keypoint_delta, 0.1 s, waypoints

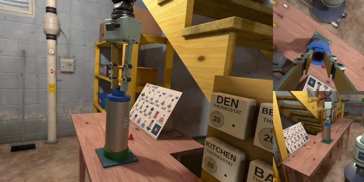R -62 80 680, 0 100 0, -78 0 62, 39. Camera 386, 1 15 99, 100 -7 0

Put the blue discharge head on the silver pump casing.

R501500501517500494482500505
